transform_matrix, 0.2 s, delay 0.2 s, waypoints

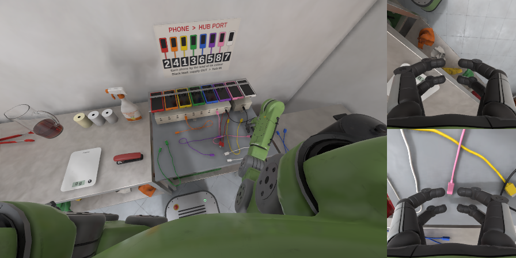R 419 -463 22, 0 0 -100, 100 4 0, 20, tips 18 -18 130, 18 18 131, -18 18 131, -18 -17 131. L 176 554 104, 0 0 -100, -71 71 0, 21, tips 18 18 131, 18 -18 130, -18 -19 130, -18 19 131. Base. Camera 99 -15 738, 52 -11 -85, -20 -98 0
right matrix: -0.041 0.999 0.000 0.419 0.999 0.041 -0.004 -0.463 -0.004 0.000 -1.000 0.022; gripper: 0.020; thumb: 0.018 -0.018 0.130; index: 0.018 0.018 0.131; middle: -0.018 0.018 0.131; ring: -0.018 -0.017 0.131
left matrix: -0.706 -0.709 0.001 0.176 -0.709 0.706 0.003 0.554 -0.003 0.002 -1.000 0.104; gripper: 0.021; thumb: 0.018 0.018 0.131; index: 0.018 -0.018 0.130; middle: -0.018 -0.019 0.130; ring: -0.018 0.019 0.131
base: 0.000 0.000 0.000

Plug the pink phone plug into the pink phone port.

right matrix: 0.148 0.989 0.000 0.422 0.989 -0.148 -0.003 -0.425 -0.003 0.000 -1.000 0.005; gripper: 0.019; thumb: 0.018 -0.019 0.130; ring: -0.018 -0.018 0.131
left matrix: -0.708 -0.706 0.001 0.176 -0.706 0.708 0.001 0.554 -0.001 0.000 -1.000 0.104; gripper: 0.020; thumb: 0.018 0.018 0.130; ring: -0.018 0.020 0.130
base: 0.000 0.000 -0.001
